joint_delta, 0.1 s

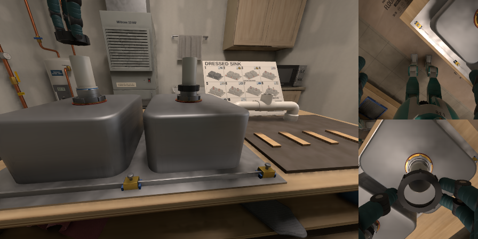R joints 117 47 -75 67 -74 103 -136, 551 -129 279, 1 1 -100, 100 6 1, 50, tips 0 -34 145, 12 33 147, -12 33 146. L joints 122 46 -66 77 -68 111 -25, 468 71 349, 0 0 -100, 0 -100 0, 126, tips 0 75 145, 12 -74 147, -12 -74 147. Torso joints 465. Base. Head -46 20. Camera 172 -67 195, 65 -67 -34, -72 -70 0

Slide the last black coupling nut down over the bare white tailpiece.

R490505499514497490505485t500509498i500492499m500494499 B500500500
